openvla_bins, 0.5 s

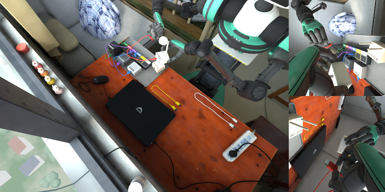R 38 -351 874, -63 76 14, 72 64 -26, 4, tips 19 34 105, 18 61 109, 7 46 62, -10 43 55, -22 42 50. L 128 -225 813, -64 41 65, 22 91 -36, 55, tips 16 -13 124, 22 -83 125, 5 -84 125, -12 -80 121, -27 -78 109. Base. Camera 878, -3 -41 -91

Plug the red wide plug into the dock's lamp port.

128 128 128 127 128 128 0 127 127 129 128 128 127 128 127 129 128 128 128 128 128 128 128 128 128 128 128 128 106 128 128 128 128 128 128 128 128 128 128 128 128 128 128 128 158 45 126
